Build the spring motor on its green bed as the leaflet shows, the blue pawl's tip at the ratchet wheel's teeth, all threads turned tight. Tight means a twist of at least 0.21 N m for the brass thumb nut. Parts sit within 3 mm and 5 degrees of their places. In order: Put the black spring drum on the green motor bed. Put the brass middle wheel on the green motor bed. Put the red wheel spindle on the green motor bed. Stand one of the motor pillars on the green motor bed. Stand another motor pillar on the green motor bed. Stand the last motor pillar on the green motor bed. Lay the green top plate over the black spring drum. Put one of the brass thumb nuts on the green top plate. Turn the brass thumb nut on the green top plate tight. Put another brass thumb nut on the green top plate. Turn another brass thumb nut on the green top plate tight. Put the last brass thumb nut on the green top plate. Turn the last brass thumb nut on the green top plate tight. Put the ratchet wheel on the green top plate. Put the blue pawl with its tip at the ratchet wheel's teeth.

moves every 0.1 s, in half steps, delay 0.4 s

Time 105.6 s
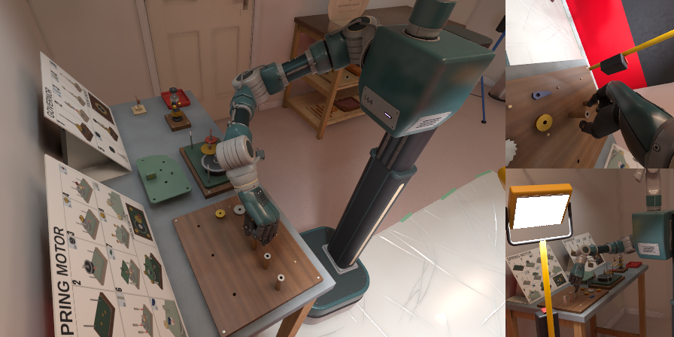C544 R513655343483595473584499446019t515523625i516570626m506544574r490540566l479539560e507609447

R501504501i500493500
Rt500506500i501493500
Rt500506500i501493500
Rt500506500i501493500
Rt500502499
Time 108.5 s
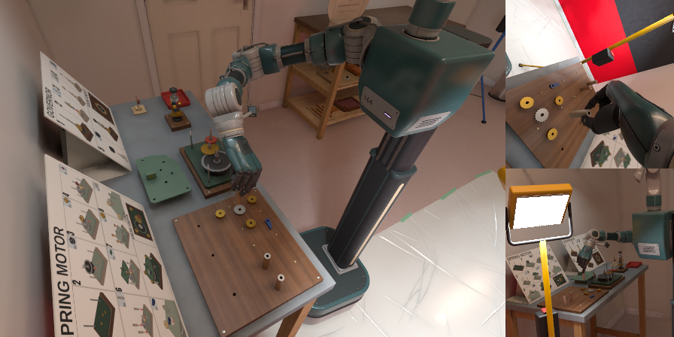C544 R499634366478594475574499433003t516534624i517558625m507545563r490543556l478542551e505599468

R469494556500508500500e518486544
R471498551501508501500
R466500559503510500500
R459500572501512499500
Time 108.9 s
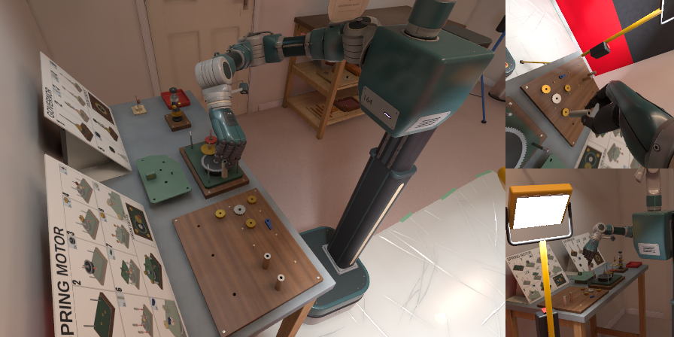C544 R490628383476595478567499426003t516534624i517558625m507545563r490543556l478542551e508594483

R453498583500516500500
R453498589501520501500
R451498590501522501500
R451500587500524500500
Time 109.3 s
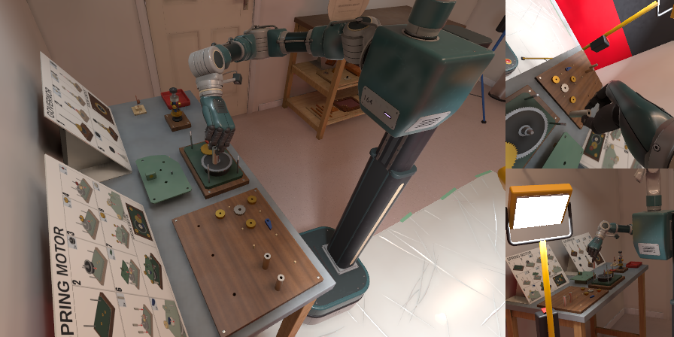C544 R483627394475595480563500422003t516534624i517558625m507545563r490543556l478542551e512591492

R450498586500526500500e531478540
R452500582501526501500e530480535
R457500573501524501500e524484527
R469502559500520500500e521492521
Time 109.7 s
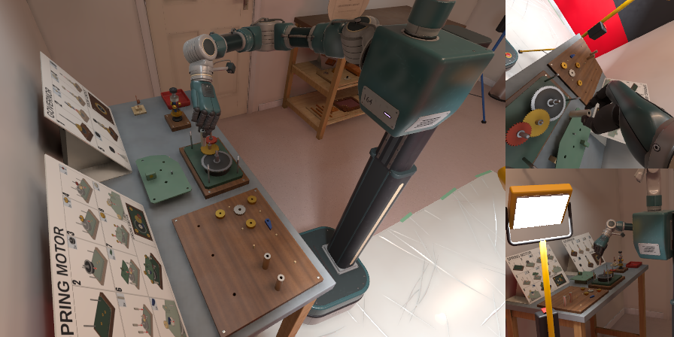C544 R471627415472595484550500413003t516534624i517558625m507545563r490543556l478542551e519588503

R480506537501512501500t503517494e511494511
R491510517501506501500
R497508506
R501504501
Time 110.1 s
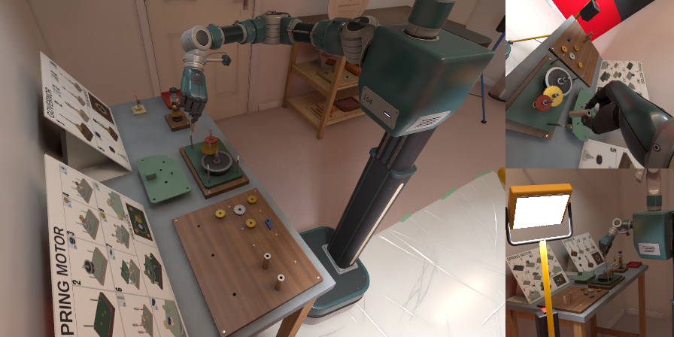C544 R461628432469595489533500406003t516534624i517558625m507545563r490543556l478542551e525584510

R503502500
hold
hold
hold
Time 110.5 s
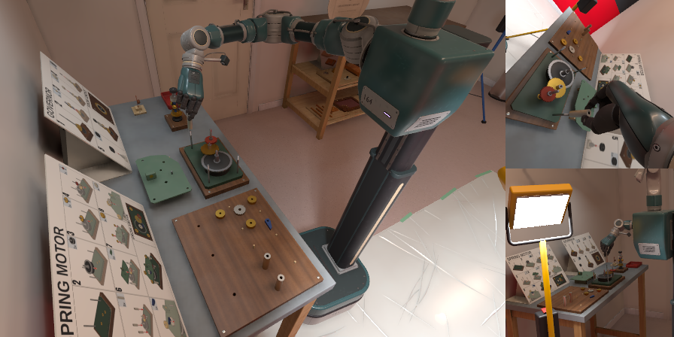C544 R458630436469594491529500404003t516534624i517558625m507545563r490543556l478542551e527583512

R503500500
R501502499
R501506499
R503508497
R503508497
R503508497
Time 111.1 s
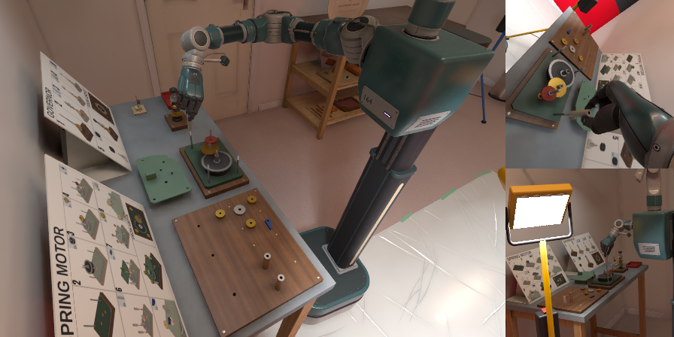C544 R458630436469594491529500404003t516534624i517558625m507545563r490543556l478542551e527584512

R503508500
R503508500
R503506500
hold
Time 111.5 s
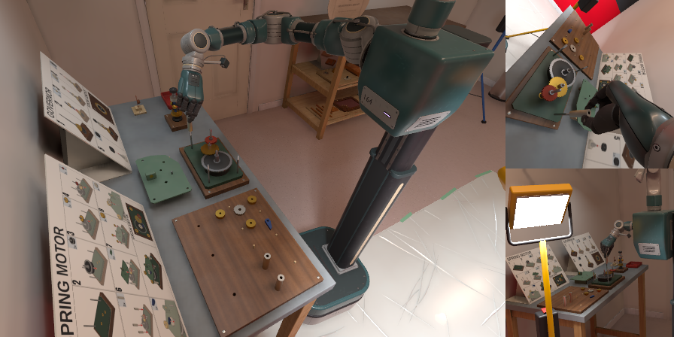C544 R458632436469594491529500404003t516534624i517558625m507545563r490543556l478542551e527584512

R503500497
R503498497
hold
R503504500499500499500
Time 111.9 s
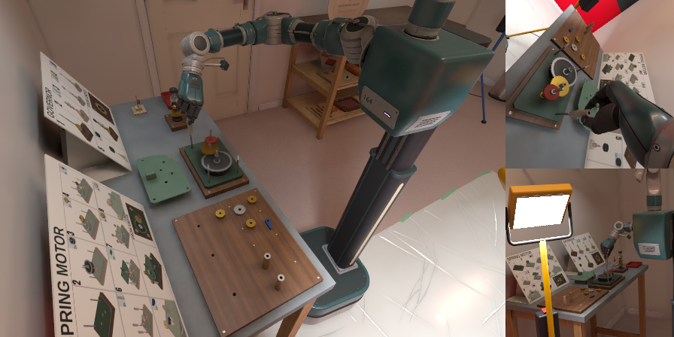C544 R458634436469594491529500404003t516534624i517558625m507545563r490543556l478542551e527585512

R503516500496500499500
R503530500496500499500
R501542501496500499500
R501550501
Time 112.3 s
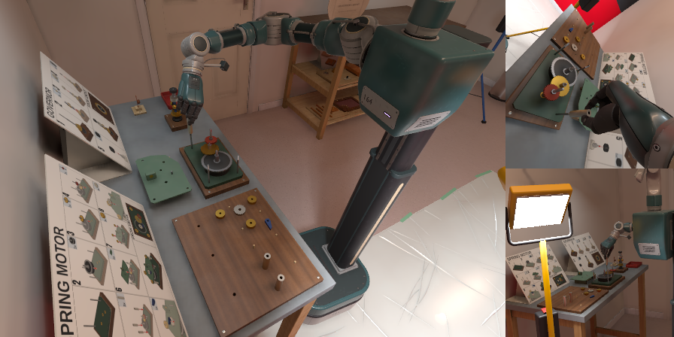C544 R458634436469594491529500404003t516534624i517558625m507545563r490543556l478542551e527585512

R503552500t504516495
R504546499
R504536499
R504524499
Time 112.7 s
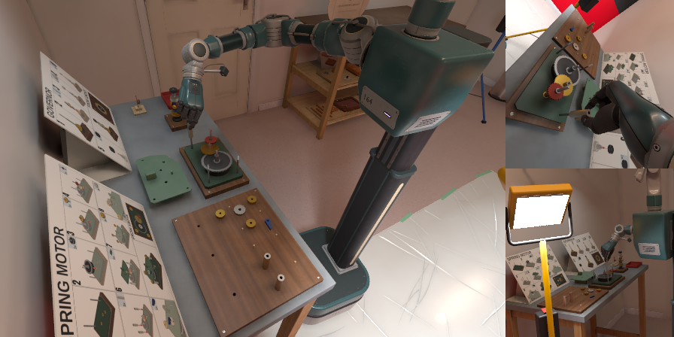C544 R458640436470595488529497404003t516534624i517558625m507545563r490543556l478542551e527587511

hold
hold
hold
R503498500t502513496i501489496
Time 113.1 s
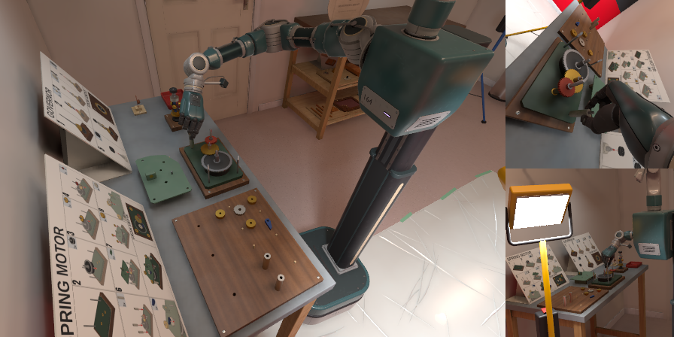C544 R458650436470595488529497404003t517534624i517558625m507545563r490543556l478542551e527591510

Rt500504499i500496499
Rt500499500i500501500
Rt500498500i500501500
Rt500498500i500501500
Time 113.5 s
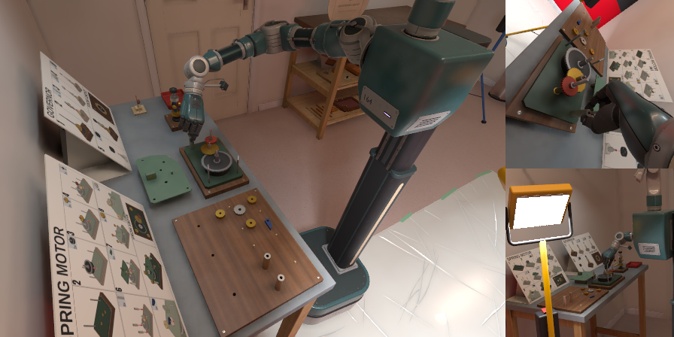C544 R458652436470595488529497404003t517534624i517558625m507545563r490543556l478542551e527591510

Rt500498500i500502500
Rt500495500i500505500m500500502r500499501l500499501
Rt499492500i499509500r500499502l501497503
Rm500498507r500498506l500499504
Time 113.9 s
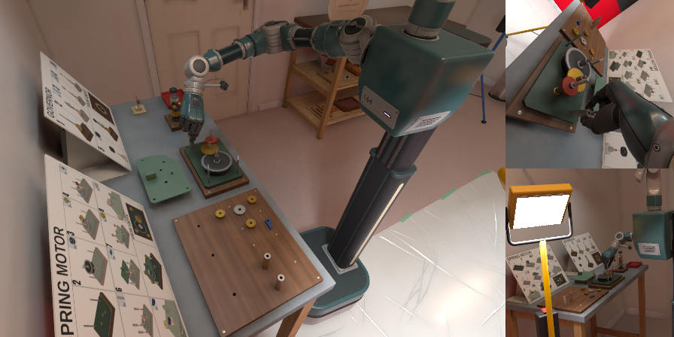C544 R458651436470595488529497404005t517532625i517560626m507545563r490543556l478542551e527591510

Rt499496500m500498508r500499504l501498506
Rt499499500m500499508r500499506
Rr500499505l500500503
Rl500500502
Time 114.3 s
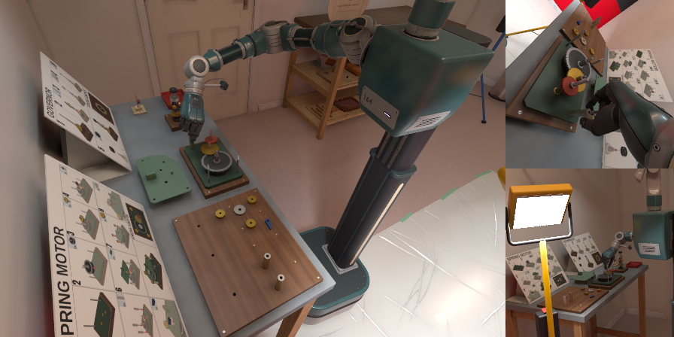C544 R458651436470595488529497404012t517528625i517565626m507545564r490542557l478541552e527591510

Rm500500501l500500502
Rr500500501
hold
Rm499500501
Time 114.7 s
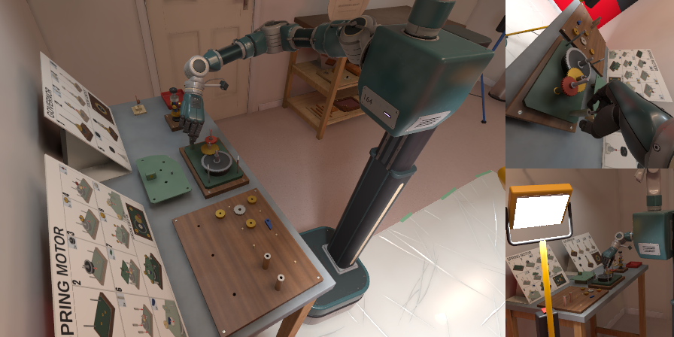C544 R458651436470595488529497404018t516524625i516570626m507543573r490541563l479539557e527591510

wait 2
R503488497m500501501
R503476497
R501460499
R503452497
R511446486500496500500e494478503
R520446472500492500500e494484500
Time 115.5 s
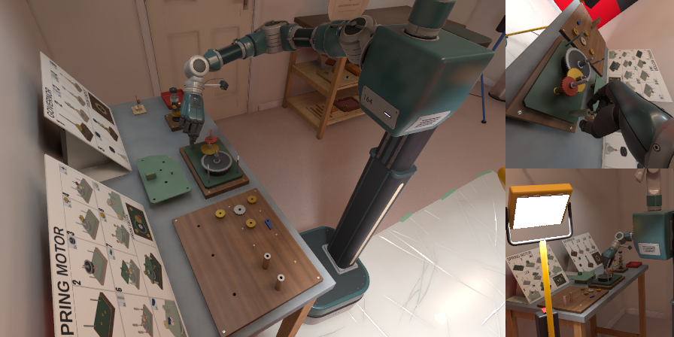C544 R458651436470595488529497404018t515524625i516570626m506543574r490540566l478539559e527591510

R531456452500486500500e487496490
R540472438500480500500e483504483
R538488439500480500500
R534494444500482500500
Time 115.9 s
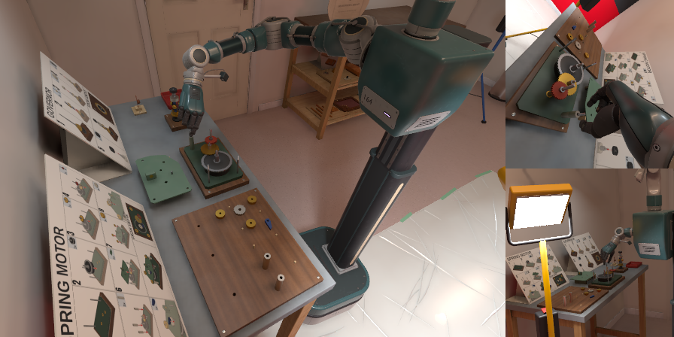C544 R458642435470595487530497405018t515524625i516570626m506544574r490540566l478539559e527588511

R540498438500482500500
R548500427501480501500
R554500415501478501500
R556498408501476501500
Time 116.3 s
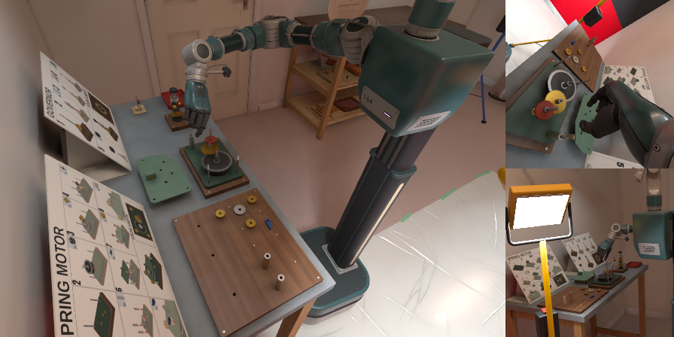C544 R465635424472595484542497409018t515524625i516570626m506544574r490540566l478539559e524587508

R557498407500478500500e465516448
R560498407500480500500e466514446
R558498408500482500500e468514442
R560500407500484500500
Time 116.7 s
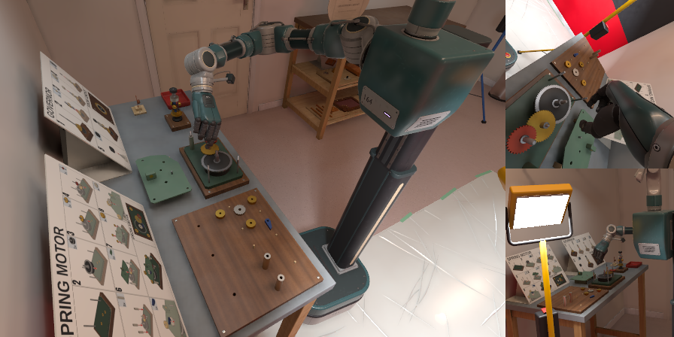C544 R474635409474595481554498416018t515524625i516570626m506544574r490540566l478539559e519591502

R558500406500486500500
R560502407501488501500
R558504408501488501500
R558508408499486501500
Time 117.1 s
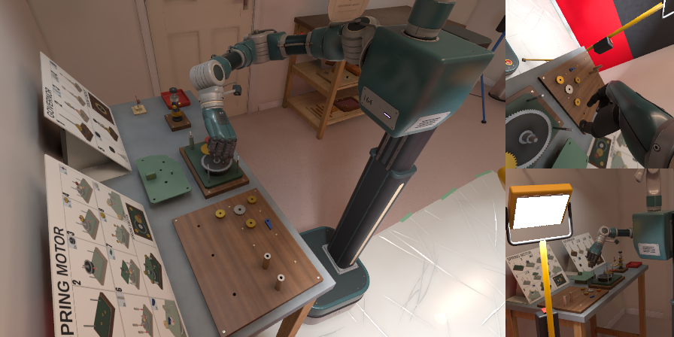C544 R485635392477595478565498424018t515524625i516570626m506544574r490540566l478539559e512595490

R558516408499484501500e485516416
R557524410500482500500e489514412
R556530411500482500500
R556532414499482501500
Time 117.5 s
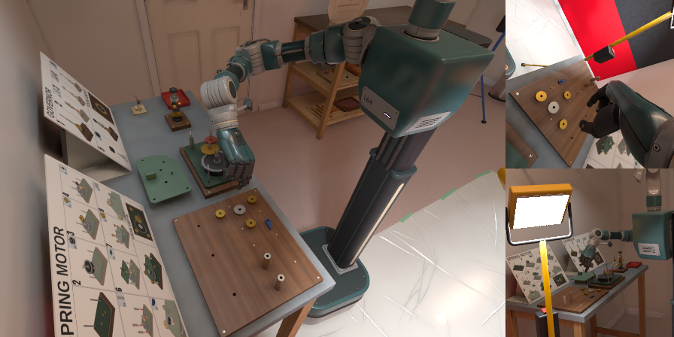C544 R498636370479595476574499432018t515524625i516570626m506544574r490540566l478539559e506598474

R556534417499482501500
R551536418500482500500
R539542434501486501500
R521546451500492503500
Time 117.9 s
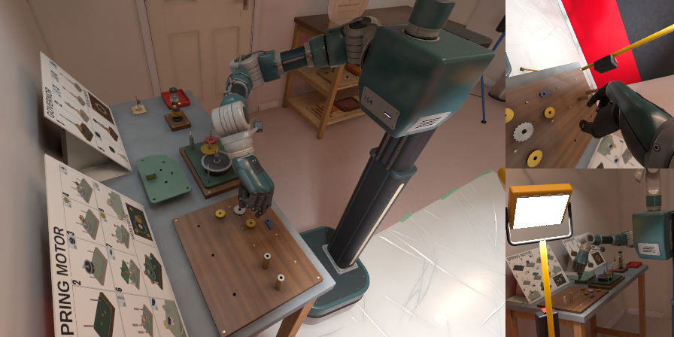C544 R508640353482595474581499441018t515524625i516570626m506544574r490540566l478539559e504602455

R507540473499496501500
R501528487
R500514497
R501506499
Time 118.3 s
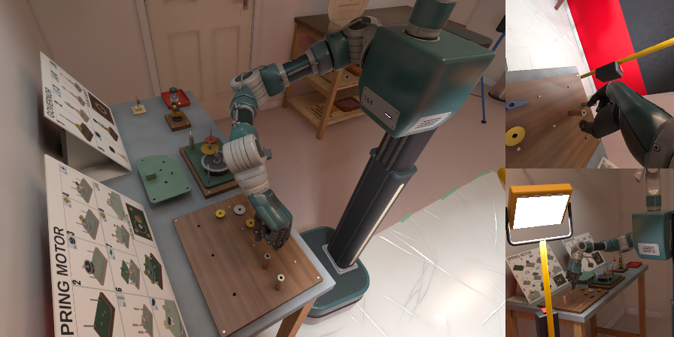C544 R520649334485595472588500453018t515524625i516570626m506544574r490540566l478539559e506606437

R501500499
hold
hold
R503502500t500506500i500493500
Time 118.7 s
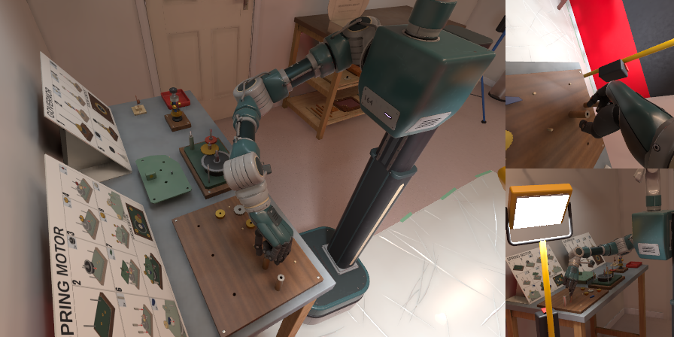C544 R520655330485595471589500454018t515524625i516570626m506544574r490540566l478539559e509609433

R503504500
Rt500506500i500493500
Rt500505500i500493500
Rt499505500i500493500
Rt499505500i500493500
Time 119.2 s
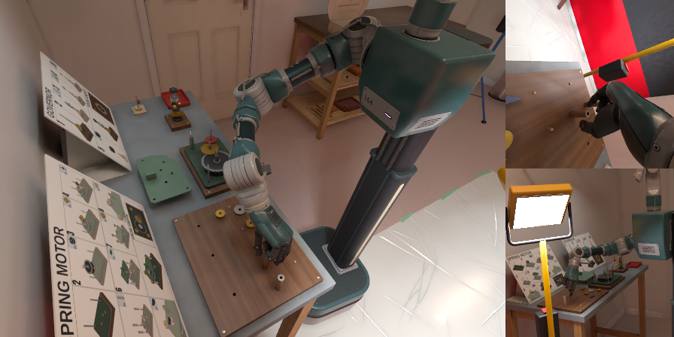C544 R520655330485595471589500454018t515524625i516570626m506544574r490540566l478539559e509609433

Rt500501499
R501500499t501507498i501492497m500500499
Rt502513495i503486494m500500497r500500497l501500497
Rt502518494i503484493
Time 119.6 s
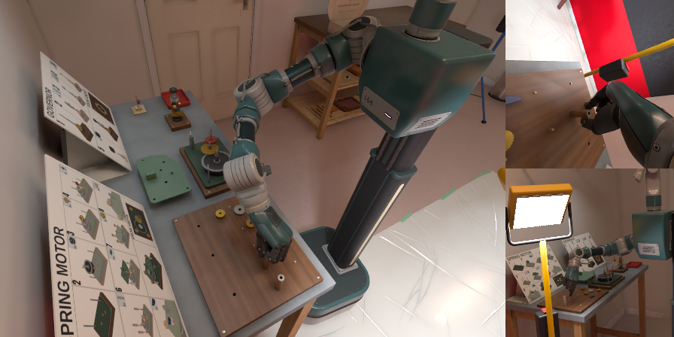C544 R520656330485595471589500454005t515532625i516560626m506544575r490540566l478539559e509610433

Rm500500497r500500497
Rm500500497r500500497l501501498
Rm500500497r500500497l501501498
Rm500500497l500500498
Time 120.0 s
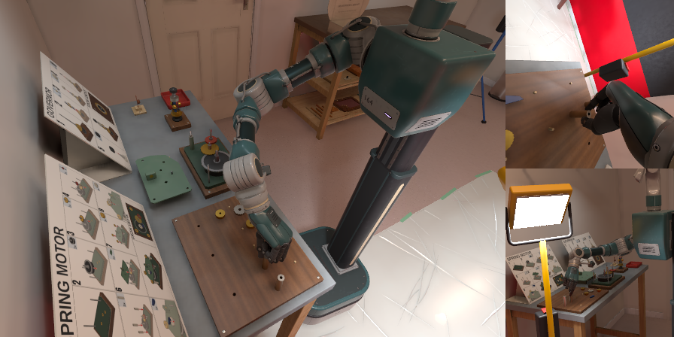C544 R520656330485595471589500454004t515532625i516557626m506544574r490540565l478539559e509610433

Rm500500497r500500497l500500498
hold
R503496500m500500497r500501497l500501498
R503488500
R501476501m500500497l500501498e490484501
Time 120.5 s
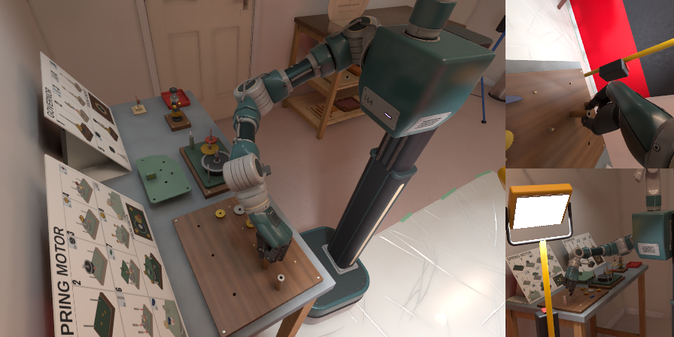C544 R520656330485595471589500454003t515533624i516557625m506544569r490540560l479540554e509610433

R494462511500504500500m500500497r499501499
R486450523500508500500
R474438542500512500500
R466432556500514500500t503517495r500501499l500501500
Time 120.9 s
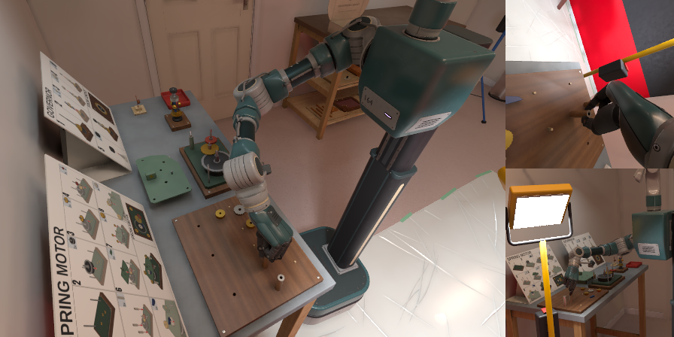C544 R520654330485595471589500454003t515533624i516557625m506544566r490541557l479541552e509609433

R460432568500518500500
R456434572501518499500
R453442575501518499500e490466575
R453454572500516500500e494468574
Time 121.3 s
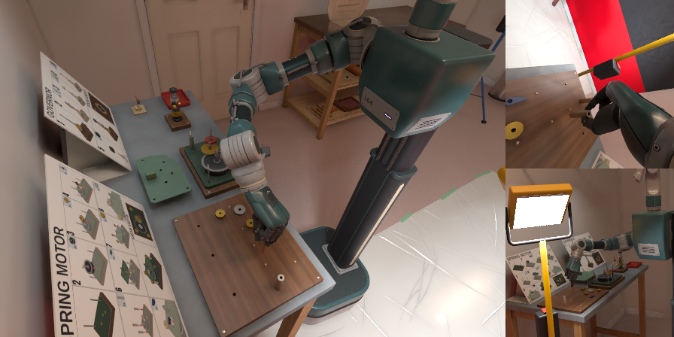C544 R517645335484595472586500450003t515533624i516557625m506545563r490542557l478541551e505604439

R460470565501514501500
R464484558501512501500
R464492555501510499500
R463498559501512499500
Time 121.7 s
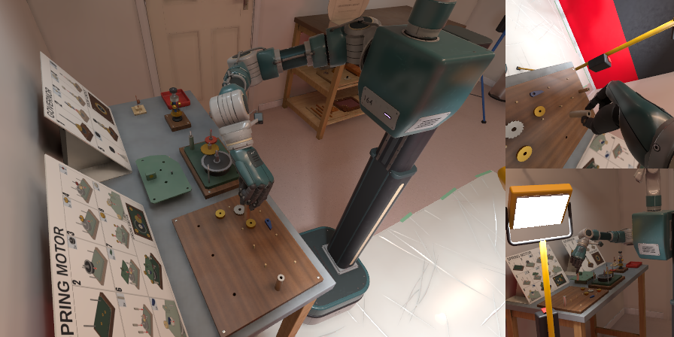C544 R506630352480595474578499438003t515533624i516557625m506545563r490542556l478542551e502598455

R456500572500518500500
R450500583500524500500
R444500589501528501500
R444500586501530501500e529482572
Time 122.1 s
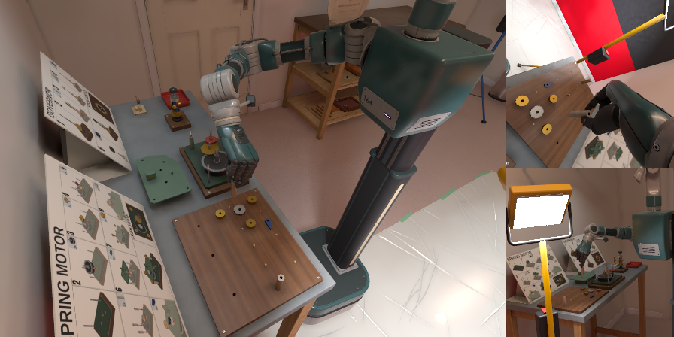C544 R497627365478595476572500431003t515533624i516557625m506545563r490542556l478542551e503595468

R453500575500530500500e529482564
R462502561500526500500e525486551
R477508539501518501500
R489512520
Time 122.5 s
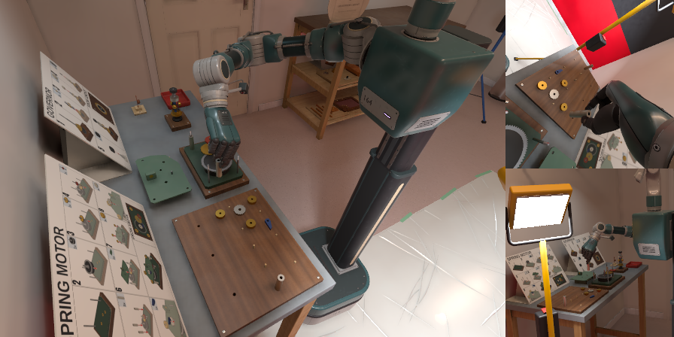C544 R485627383474595481559500419003t515533624i516557625m506545563r490542556l478542551e508593483

R497508506500504500500
R500504503
R501502501
hold
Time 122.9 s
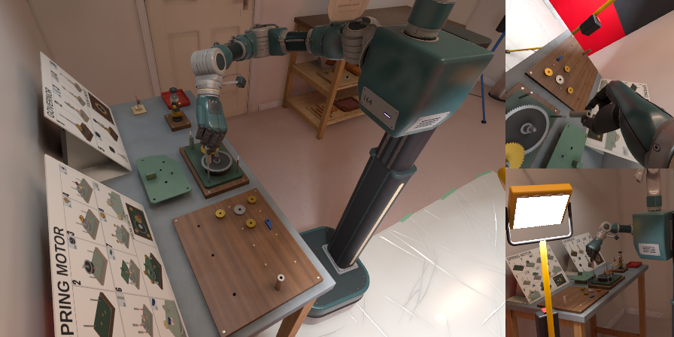C544 R478629395471595485545500411003t515533624i516557625m506545563r490542556l478542551e513590494

hold
hold
R504500499
R504504499
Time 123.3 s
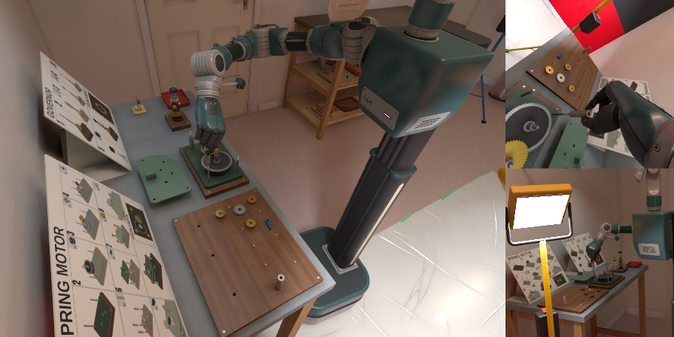C544 R477630396471595485544500410003t515533624i516557625m506545563r490542556l478542551e514591495

R506506500
R504508499
R504508499
R504510499
R503508500
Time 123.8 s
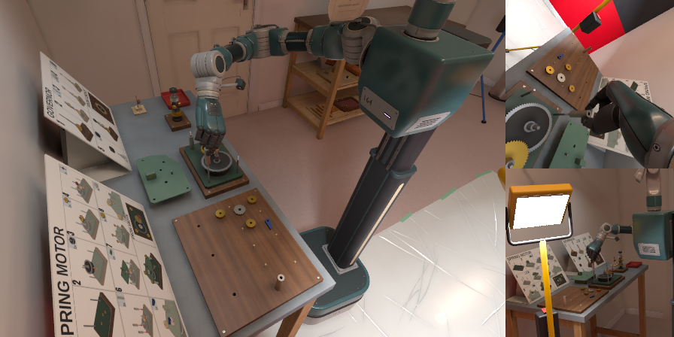C544 R477631396471595486544500410003t515533624i516557625m506545563r490542556l478542551e514591495

R501508499
R501506499
hold
hold
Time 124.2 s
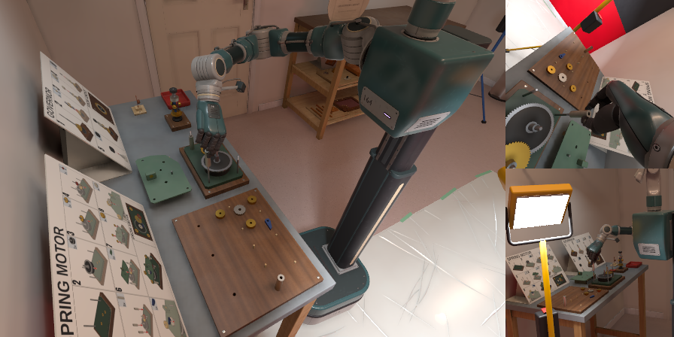C544 R478633396471595486544500410003t515533624i516557625m506545563r490542556l478542551e514592495

hold
R504510499
R504524499
R504540499
R503548500
